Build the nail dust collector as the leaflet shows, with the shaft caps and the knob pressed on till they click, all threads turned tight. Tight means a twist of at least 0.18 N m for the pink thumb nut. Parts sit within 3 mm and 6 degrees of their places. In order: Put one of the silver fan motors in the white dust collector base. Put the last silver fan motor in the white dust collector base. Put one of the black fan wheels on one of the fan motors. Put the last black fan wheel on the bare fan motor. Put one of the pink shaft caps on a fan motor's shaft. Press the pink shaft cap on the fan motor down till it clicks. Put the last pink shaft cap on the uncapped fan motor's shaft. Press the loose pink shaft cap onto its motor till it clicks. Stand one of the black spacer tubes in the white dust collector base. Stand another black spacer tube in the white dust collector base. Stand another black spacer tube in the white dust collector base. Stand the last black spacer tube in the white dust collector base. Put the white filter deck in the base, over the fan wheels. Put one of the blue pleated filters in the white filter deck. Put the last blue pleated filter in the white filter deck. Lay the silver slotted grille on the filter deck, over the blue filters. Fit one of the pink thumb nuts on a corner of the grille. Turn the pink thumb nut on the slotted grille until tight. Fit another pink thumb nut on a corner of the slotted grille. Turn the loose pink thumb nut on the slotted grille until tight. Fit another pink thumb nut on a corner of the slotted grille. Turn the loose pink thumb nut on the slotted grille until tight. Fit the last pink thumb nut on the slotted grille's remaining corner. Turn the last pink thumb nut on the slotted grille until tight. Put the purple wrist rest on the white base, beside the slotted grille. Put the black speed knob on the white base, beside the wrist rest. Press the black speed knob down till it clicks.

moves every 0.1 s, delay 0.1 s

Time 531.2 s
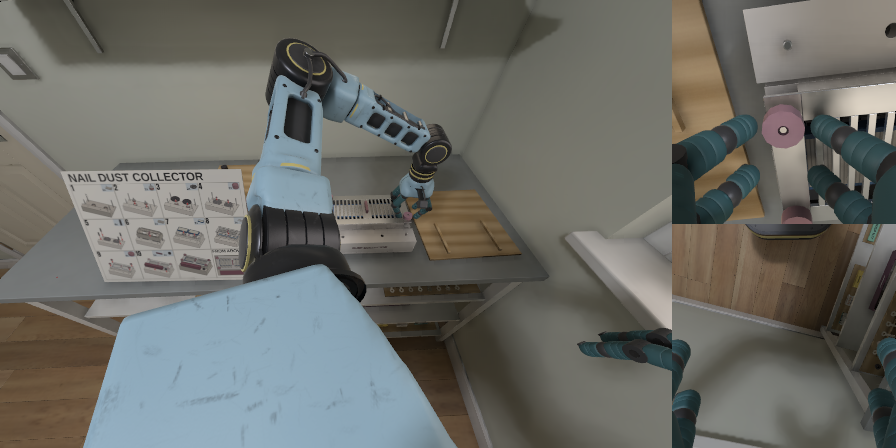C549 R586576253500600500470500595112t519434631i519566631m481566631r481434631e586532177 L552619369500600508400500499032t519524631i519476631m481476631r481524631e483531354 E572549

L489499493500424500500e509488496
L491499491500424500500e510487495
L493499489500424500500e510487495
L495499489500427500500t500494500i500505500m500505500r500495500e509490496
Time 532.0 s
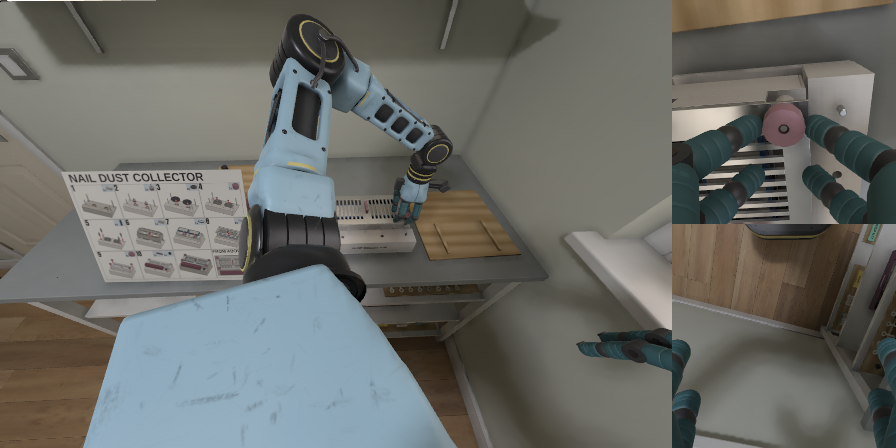C549 R586576253500600500470500595112t519434631i519566631m481566631r481434631e586532177 L547620364492600500497500400024t519519632i519479631m481480631r481520631e487525351 E572549

Lt500493497i500510497m500509497r500492497
Lt500492497i500511496m500509497r500491497
Lt500491497i500512496m500508497r500492497
Lt500490497i500513496m500506498r500494498
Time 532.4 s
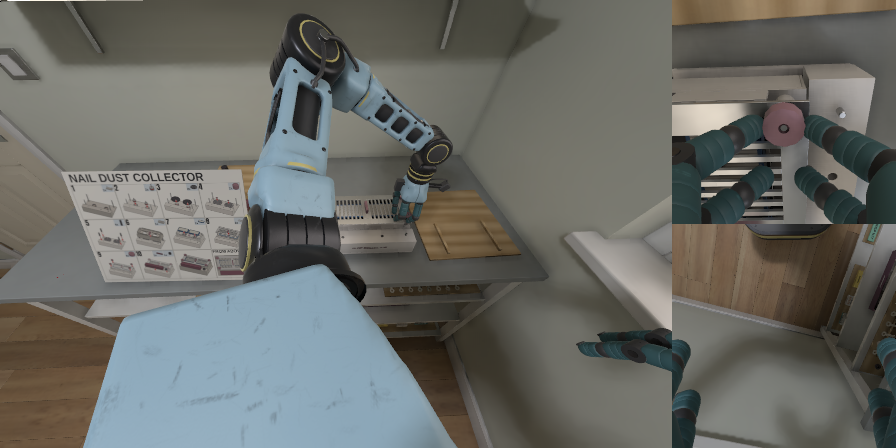C549 R586576253500600500470500595112t519434631i519566631m481566631r481434631e586532177 L547620364492600500499500400021t519518631i519481631m481487629r481513629e487525351 E572549

Lt500491497
Lr500498500
hold
Lt500493498i500510497m500498501r500502501
L500499501500513500500t500494498i500509497m500496501r500503501
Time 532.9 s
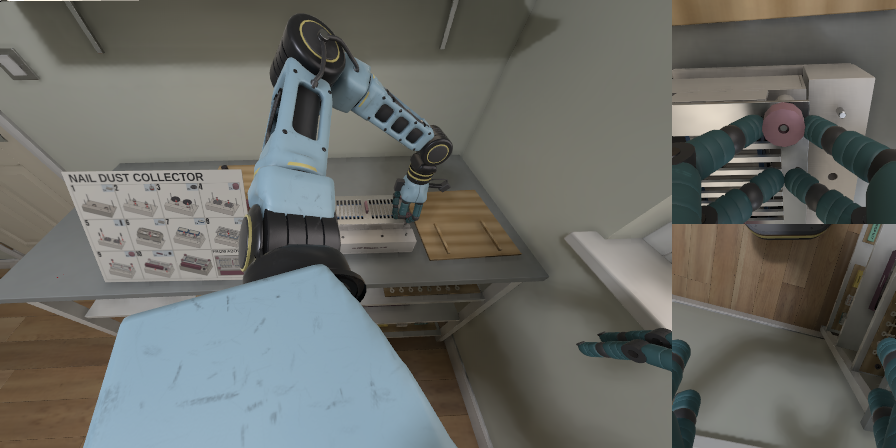C549 R586576253500600500470500595112t519434631i519566631m481566631r481434631e586532177 L547620364492600500499500400020t519518631i519481631m481493627r481508627e487525351 E572549

L500499504500536500500i500508498r500504502
L502499507500557500500t500495499i500507498m500496502r500504502
L504499508500570500500m500498501r500503501e495510504
L506499508500574500500t500494499i500508498r500501500e496509503
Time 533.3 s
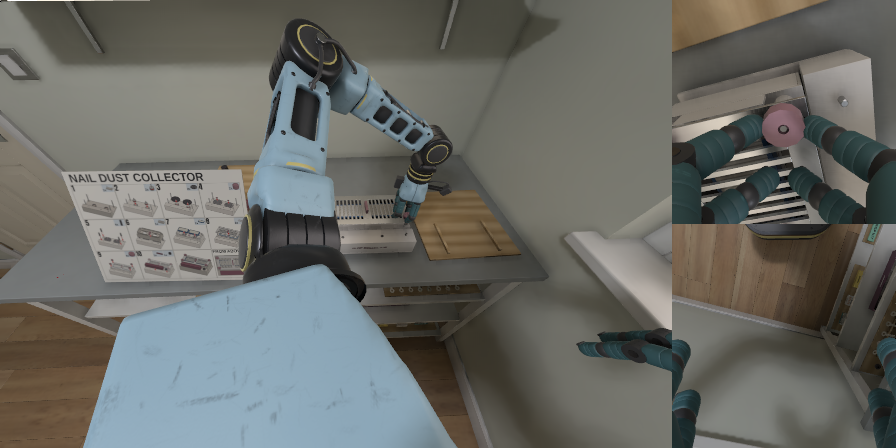C549 R586576253500600500470500595112t519434631i519566631m481566631r481434631e586532177 L548620366492600503468500405021t519518631i519481631m481489629r481511629e486527352 E572549

L507499506501576500500t500495499e495509503
L509499504501576500500i500506498m500499500r500501500e494511504
L510499502501576500500t500497499i500505499m500497501r500503501e494511504
L510499500500576500500i500504499e495512504
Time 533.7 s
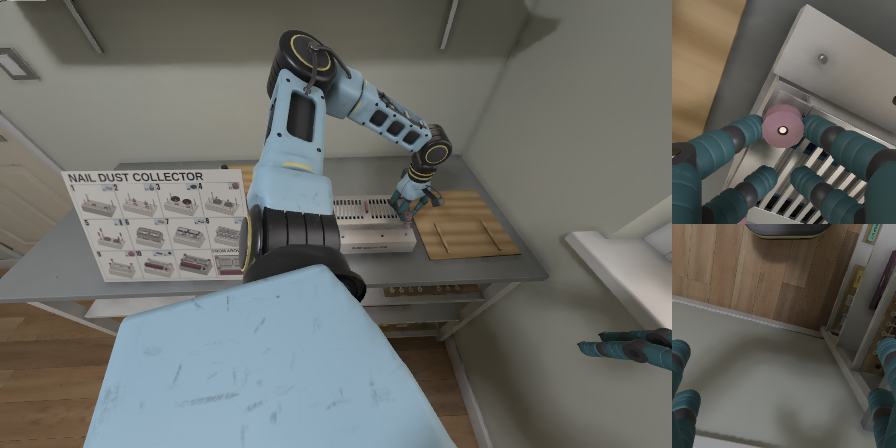C549 R586576253500600500470500595112t519434631i519566631m481566631r481434631e586532177 L551620368498600508404500472020t519517631i519481631m481488629r481513629e484531354 E572549

L510499497500576500500t500498499i500503499m500496501r500504501e495511503
L510499495500576500500
L509499493501576500500r500501500
L507499491501576499500t500495499i500507498m500503499r500497499
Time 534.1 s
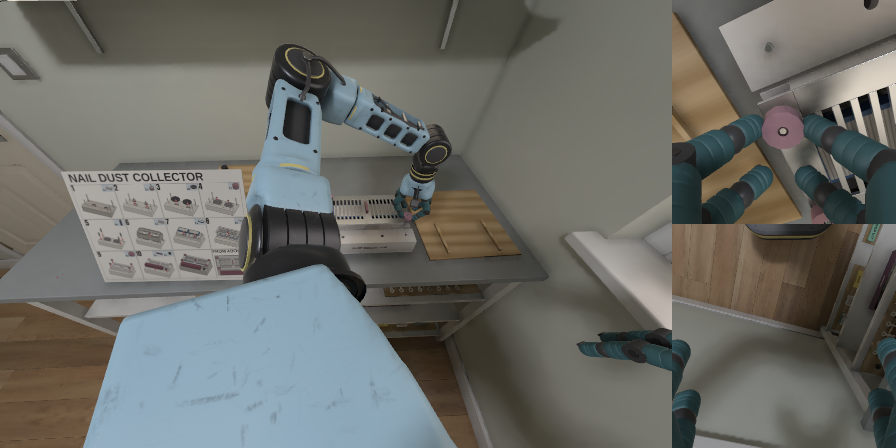C549 R586576253500600500470500595112t519434631i519566631m481566631r481434631e586532177 L554620368505600507417500556021t519518631i519481631m481484630r481516630e482535355 E572549

L505499489500577499500t500492498i500511497m500507498r500493498
L503499488500577500500t500491497i500512496m500509497r500492497
L501499487500576500500t500492497i500511496m500506498
L498499487501576500500t499494498i500508497m500501500r500499500
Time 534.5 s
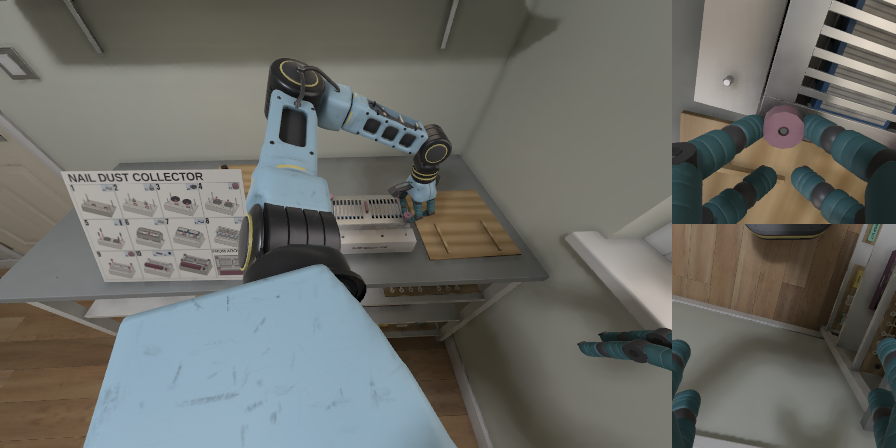C549 R586576253500600500470500595112t519434631i519566631m481566631r481434631e586532176 L557620365509600501489500599019t519517631i519482631m481490628r481510628e480539355 E572549

L495499487500576499500t499496499i500506498m500496502r500504502
L493499488500576499500i500504498m500494502r500506502
L491499490500576500500t500497499i500503499m500494502r500506502
L492499492500563500500t500498499i500502499m500499500r500501500
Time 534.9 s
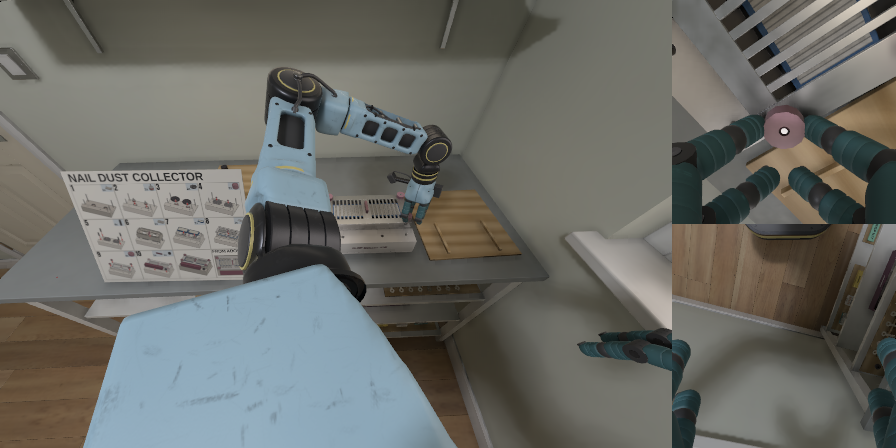C549 R586576252500600500470500595112t519434631i519566631m481566631r481434631e586532176 L556620361507600495561500579020t518518631i519482631m481489629r481512629e479541356 E572549

L494499495500540500500t500499500i500500501m500503499r500497499
L496499497500519500500t500502500i500498500m500502499r500498499
Lt500504500i500496500m500499499r500501499
Lt500506500i500493500m500492501r500507501
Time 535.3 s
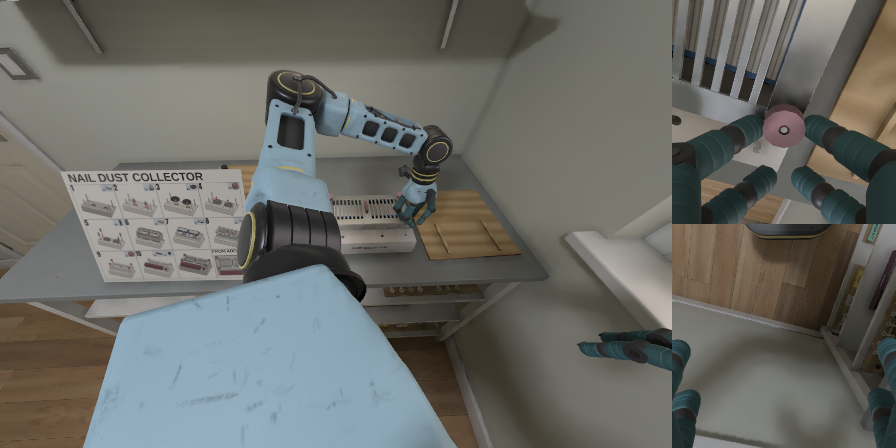C549 R586576252500600500470500595112t519434631i519566631m481566631r481434631e586532176 L554620360503600492594500535022t519519632i519481631m481488629r481512629e479542356 E572549

Li500496500m500490502r500509502
Lm500491502r500509502
Lt500500499m500494501
Lr500504501
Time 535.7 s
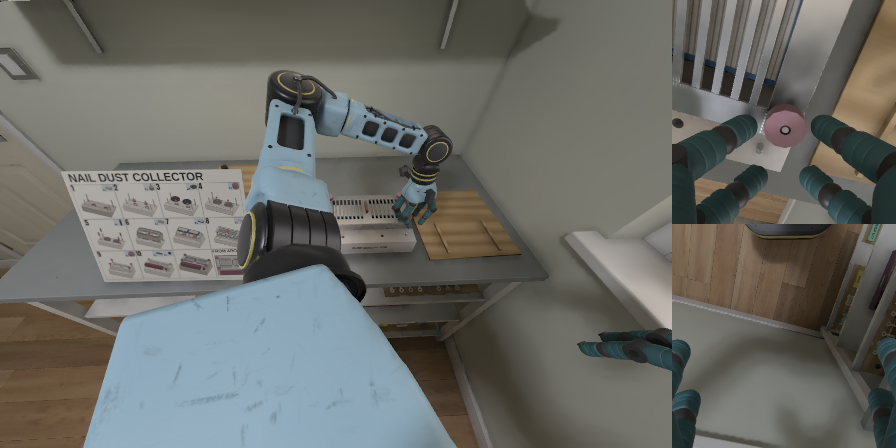C549 R586576253500600500470500595112t519434631i519566631m481566631r481434631e586532177 L553620360503600492594500534033t519524632i519476631m481480631r481520630e479542356 E572549

hold
Lm500498500
Lr500501500
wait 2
L502499500500478500500
L505499502500455500500
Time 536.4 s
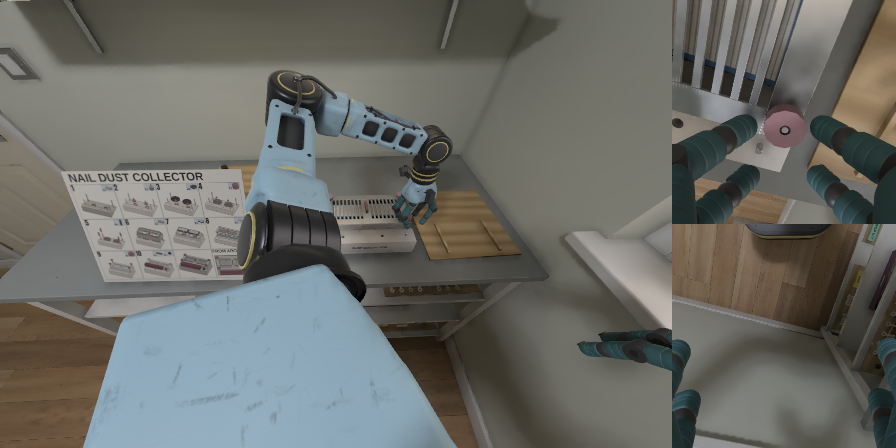C549 R586576253500600500470500595112t519434631i519566631m481566631r481434631e586532177 L554620360503600492594500534032t519524631i519476631m481476631r481524631e479542356 E572549

L506499505500437500500
L506499506500431500500
L504499508500429500500
L503498509500429500500
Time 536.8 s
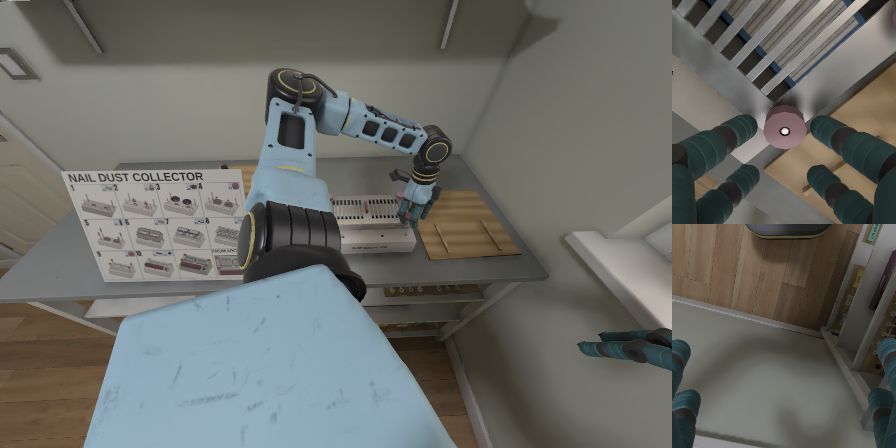C549 R586576253500600500470500595112t519434631i519566631m481566631r481434631e586532177 L556620362507600495559500580032t519524631i519476631m481476631r481524631e479541356 E572549

L500498509500429500500e505489498
L498499509500429500500e506488498
L496499509500429500500e506488498
L494499508500429500500e506489498
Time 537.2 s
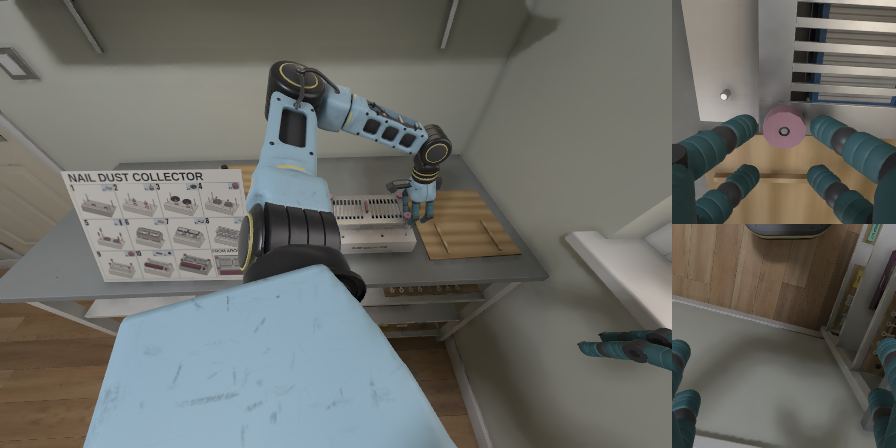C549 R586576253500600500470500595112t519434631i519566631m481566631r481434631e586532177 L556620365509600501482500598032t519524631i519476631m481476631r481524631e480538355 E572549

L492498507501429500500e506488497
L490499505501428500500e507488497
L490498504500428500500e507488497
L489498502500429500500e508488497
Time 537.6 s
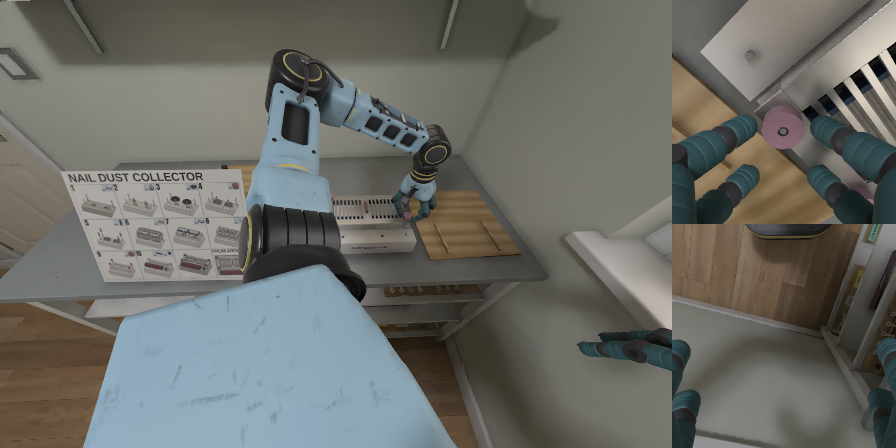C549 R586576253500600500470500595112t519434631i519566631m481566631r481434631e586532177 L554620368504600508411500546032t519524631i519476631m481476631r481524631e482533354 E572549

L489499500500429500500e508489497
L488499497500429500500e507488496
L489499495500429500500
L490498493500429500500
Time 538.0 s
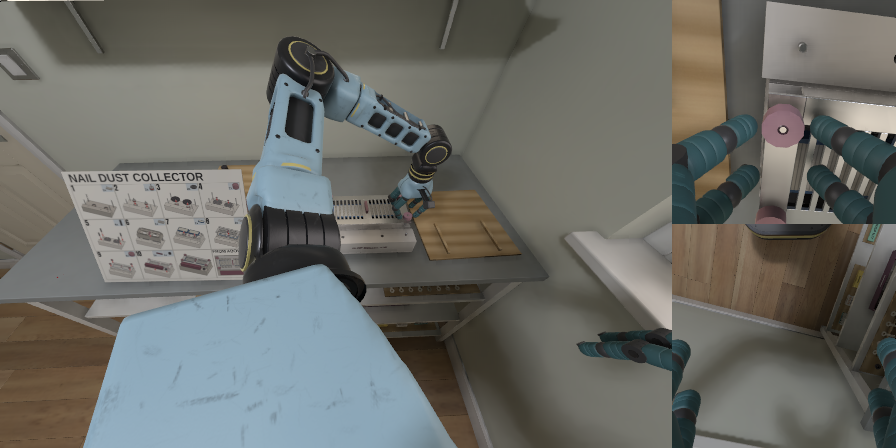C549 R586576253500600500470500595112t519434631i519566631m481566631r481434631e586532177 L551620369498600508403500476032t519524631i519476631m481476631r481524631e484531354 E572549

L491499492500429500500
L493499490500429500500
L495499489500429500500e509490496
L497499489500432500500t500495501i500506500m500506500r500494500e509489495
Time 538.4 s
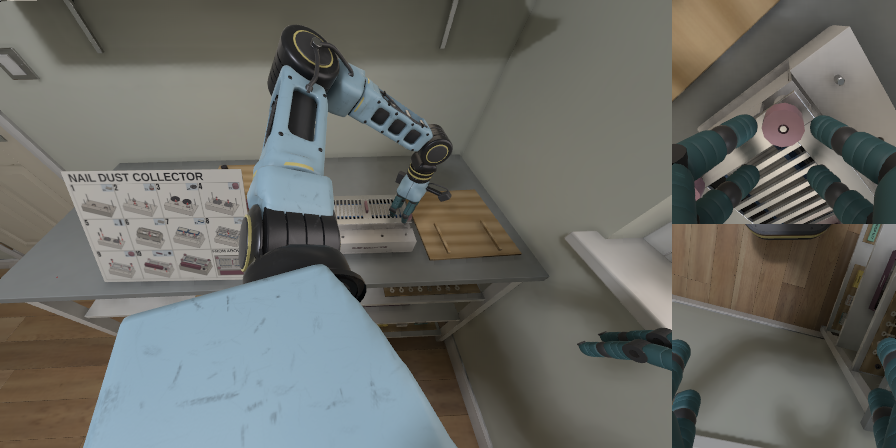C549 R586576253500600500470500595112t519434631i519566631m481566631r481434631e586532177 L548620366493600504450500413032t519524631i519476631m481476631r481524631e485528352 E572549

L498498492500451500500t500489501i500513500m500512500r500488500
L499499495500473500500t500489500r500488500
L499499497t500496500i500503500m500503500r500497500
Lt500490495i500516493m500511495r500488494
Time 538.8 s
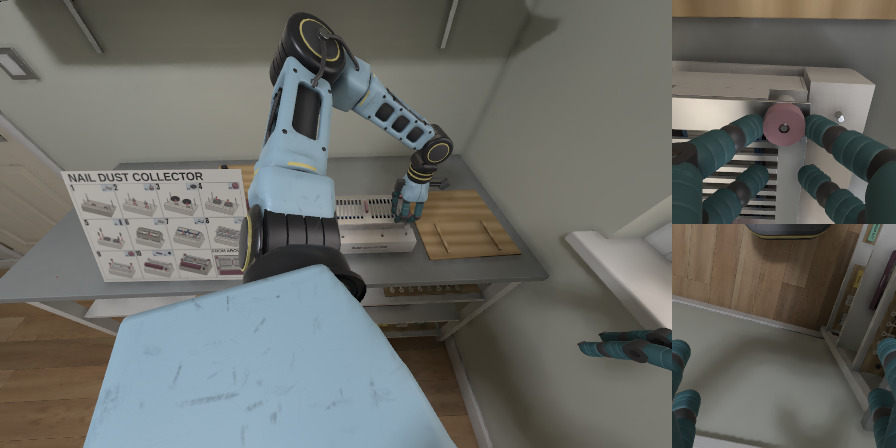C549 R586576253500600500470500595112t519434631i519566631m481566631r481434631e586532177 L547619364492600499511500401021t519518632i519481633m481485631r481514631e487524351 E572549

Lt500481490i500531483m500524486r500476486
Lt500474485i500539474m500532478r500468478
Lt500477488i500535479m500522486r500479486
Lt500474487i500538477m500524485r500477485
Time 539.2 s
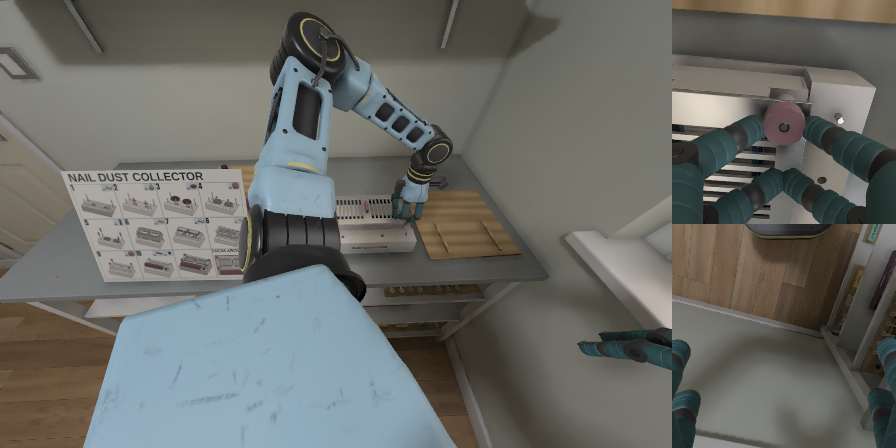C549 R586576253500600500470500595112t519434631i519566631m481566631r481434631e586532177 L547620364492600499512500401018t518517630i519483631m481494626r481504626e488524351 E572549

Lt500473487i500539476m500525484r500476484
hold
Li500539475
hold
L501498501500512500500
L501498504500534500500
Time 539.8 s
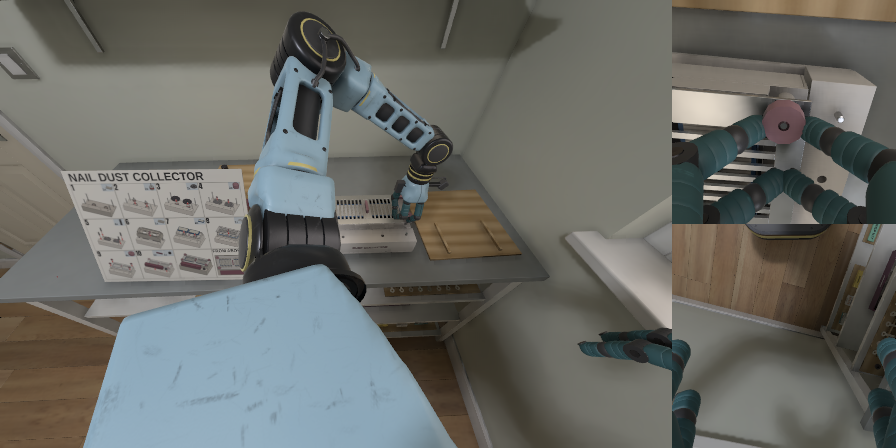C549 R586576253500600500470500595112t519434631i519566631m481566631r481434631e586532177 L547620364491600499509500400017t518516630i519483631m481495627r481505626e488525351 E572549

L502498507500555499500
L504498509500567499500e494509504
L506498508500571499500
L508498506501572500500
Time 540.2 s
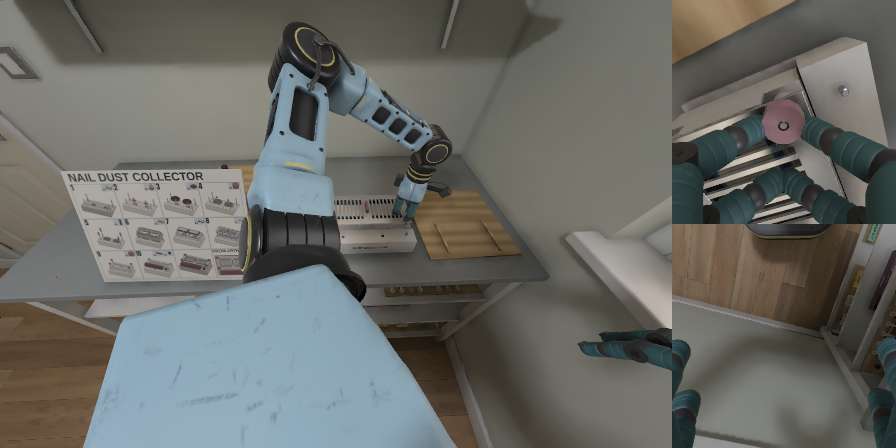C549 R586576252500600500470500595112t519434631i519566631m481566631r481434631e586532176 L548620366492600503455500411017t518516630i519483631m481495627r481505626e486527352 E572549

L510498504501573500500
L510498502500573500500
L511498499500573500500e495509503
L511498497500573500500e495509503
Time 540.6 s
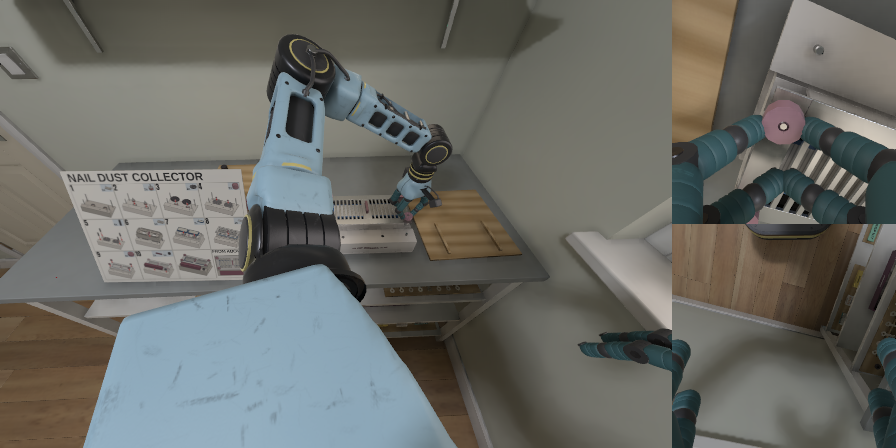C549 R586576252500600500470500595112t519434631i519566631m481566631r481434631e586532176 L551620369498600508402500482017t518516630i519483631m481495627r481505626e483531353 E572549

L510498494500573500500e495510503
L509498492500573500500e495511503
L508498490500573500500e495511503
L506498489500573500500e496512503
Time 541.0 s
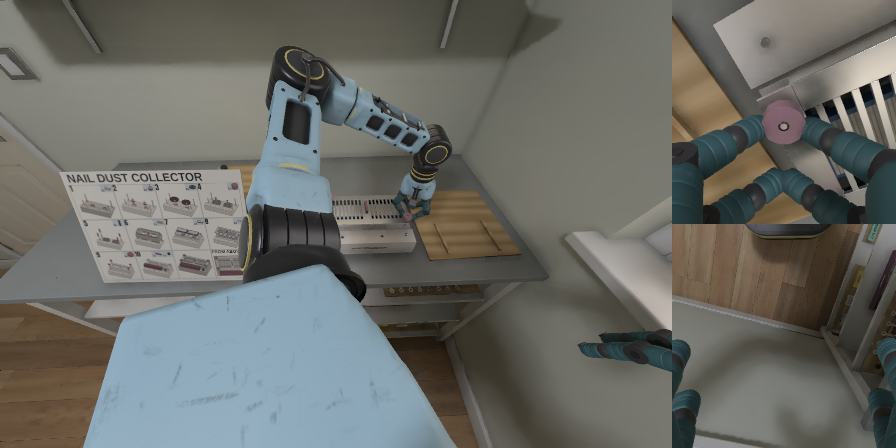C549 R585576252500600500470500595112t519434631i519566631m481566631r481434631e586532176 L554620368504600508414500551017t518516630i519483631m481495627r481505626e482534354 E572549

L504498488500573500500e496509502
L501498487500573500500
L499498487500573500500
L496498487500573500500t501474487i499539474r500475483
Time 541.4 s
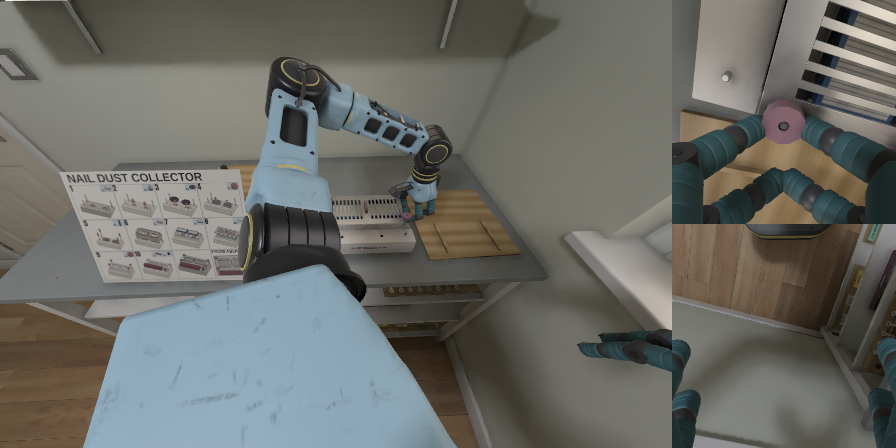C549 R585576252500600500470500595112t519434631i519566631m481566631r481434631e585532176 L557620365509600502479500598017t518516630i519483631m481495627r481505626e480537355 E572549

L494498488500573500500i499539474
L491498489500573500500i499539475
L491498492500561500500i499539475m500525483
L492499496501539500500i499539475
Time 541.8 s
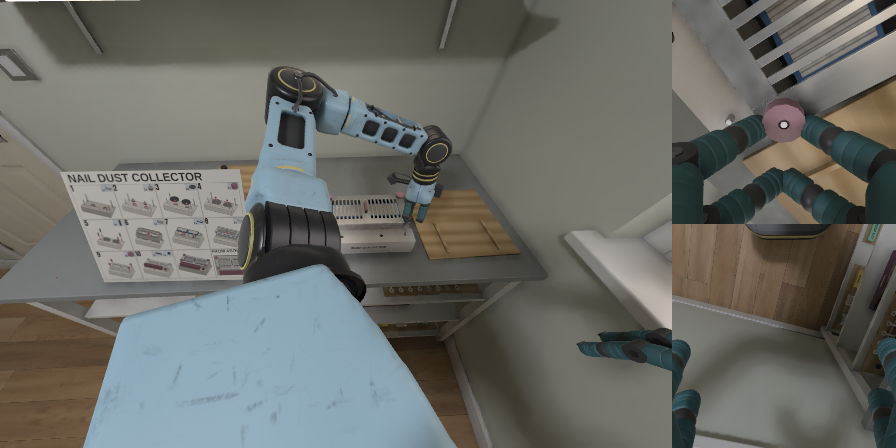C549 R585576253500600500470500595112t519434631i519566631m481566631r481434631e585532177 L555620361507600494563500577017t519516630i519483631m481495627r481505626e478541356 E572549

Li499540474
hold
hold
L497499499500501501500
